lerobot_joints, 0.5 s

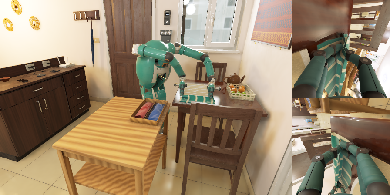R joints 108 -13 -122 74 70 -93 -24, 432 39 782, 66 -53 -54, -43 32 -84, 0, tips 0 -7 146, 12 4 148, -12 7 148. L joints 66 60 -82 75 -4 12 -102, 628 210 783, 59 -61 -52, 36 -39 85, 0, tips 0 9 146, 12 -4 147, -12 -3 148. Torso joints 461. Base. Camera 1529 -917 1356, -82 42 -39, 47 88 -1
{"right_j1.pos": 107.8, "right_j2.pos": -12.6, "right_j3.pos": -122.4, "right_j4.pos": 73.9, "right_j5.pos": 70.3, "right_j6.pos": -93.4, "right_j7.pos": -24.0, "right_grip.pos": 0, "right_thumb_x.pos": 0.0, "right_thumb_y.pos": -7.3, "right_thumb_z.pos": 146.0, "right_index_x.pos": 11.5, "right_index_y.pos": 4.2, "right_index_z.pos": 147.7, "right_middle_x.pos": -11.5, "right_middle_y.pos": 6.6, "right_middle_z.pos": 147.5, "left_j1.pos": 66.1, "left_j2.pos": 60.1, "left_j3.pos": -82.1, "left_j4.pos": 75.2, "left_j5.pos": -3.5, "left_j6.pos": 12.4, "left_j7.pos": -101.9, "left_grip.pos": 0, "left_thumb_x.pos": 0.0, "left_thumb_y.pos": 8.9, "left_thumb_z.pos": 146.1, "left_index_x.pos": 11.5, "left_index_y.pos": -4.0, "left_index_z.pos": 147.3, "left_middle_x.pos": -11.5, "left_middle_y.pos": -2.8, "left_middle_z.pos": 147.8, "t1.pos": 461.3, "forward.pos": 0.0, "left.pos": 0.0, "turn_left.pos": 0.0}

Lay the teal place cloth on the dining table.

{"right_j1.pos": 107.6, "right_j2.pos": -13.0, "right_j3.pos": -122.1, "right_j4.pos": 74.1, "right_j5.pos": 70.7, "right_j6.pos": -94.1, "right_j7.pos": -23.2, "right_grip.pos": 0, "right_thumb_x.pos": 0.0, "right_thumb_y.pos": 5.5, "right_thumb_z.pos": 140.3, "right_index_x.pos": 11.5, "right_index_y.pos": -7.0, "right_index_z.pos": 142.7, "right_middle_x.pos": -11.5, "right_middle_y.pos": -3.4, "right_middle_z.pos": 143.0, "left_j1.pos": 64.4, "left_j2.pos": 61.9, "left_j3.pos": -80.8, "left_j4.pos": 78.1, "left_j5.pos": -3.7, "left_j6.pos": 11.3, "left_j7.pos": -102.6, "left_grip.pos": 0, "left_thumb_x.pos": 0.0, "left_thumb_y.pos": -4.3, "left_thumb_z.pos": 140.5, "left_index_x.pos": 11.5, "left_index_y.pos": 5.5, "left_index_z.pos": 142.9, "left_middle_x.pos": -11.5, "left_middle_y.pos": 8.7, "left_middle_z.pos": 142.5, "t1.pos": 461.3, "forward.pos": -0.1, "left.pos": -0.1, "turn_left.pos": 0.0}
